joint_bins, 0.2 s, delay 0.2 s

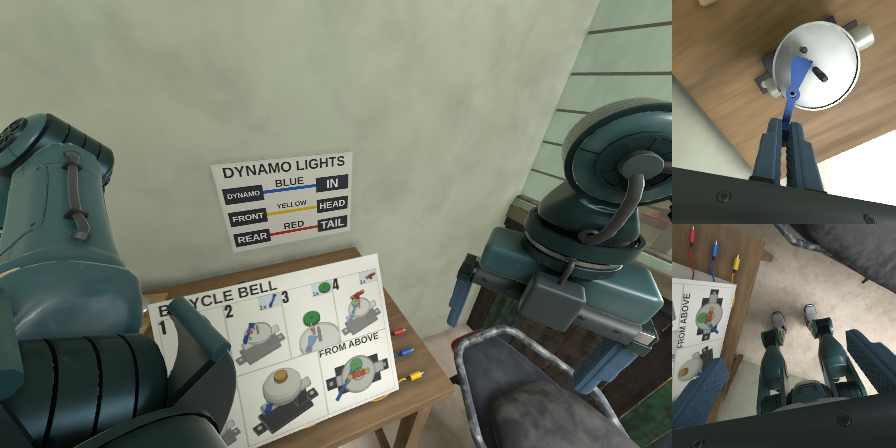R joints 106 15 -82 104 -72 98 -88, 352 6 337, 0 0 -100, 0 -100 0, 110. L joints 136 64 82 111 82 51 -159, -105 561 107, -1 -1 -100, 25 -97 0, 7. Torso joints 486. Base. Camera 100 55 588, 68 53 -51, 62 -79 0

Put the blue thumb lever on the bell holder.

128 128 128 128 128 128 128 255 129 130 130 127 129 126 127 0 128 128 128 128
